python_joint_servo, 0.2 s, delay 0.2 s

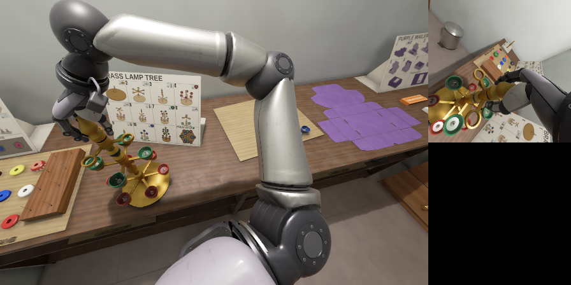R joints 122 28 91 95 -59 -67 -2, 426 83 309, 0 -1 -100, 30 95 -1, 37, tips 12 14 104, 20 64 105, 5 64 105, -9 34 55. Torso joints 694. Base. Head -31 54. Camera 114 -39 557, 51 -30 -81, -51 -86 0
arm.servo_j([2.137, 0.493, 1.585, 1.655, -1.024, -1.164, -0.036])
arm.gripper.move(0.037)
arm.move_thumb(0.012, 0.014, 0.104)
arm.move_index(0.020, 0.064, 0.105)
arm.move_middle(0.005, 0.064, 0.105)
arm.move_ring(-0.009, 0.034, 0.055)
torso.move(0.694)
base.move(0.000, 0.000, 0.000)
head.move(-0.538, 0.941)

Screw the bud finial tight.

arm.servo_j([1.940, 0.308, 1.759, 1.280, -0.773, -1.558, -0.891])
arm.gripper.move(0.022)
arm.move_thumb(0.012, 0.022, 0.104)
arm.move_index(0.020, 0.057, 0.105)
arm.move_middle(0.005, 0.056, 0.105)
torso.move(0.693)
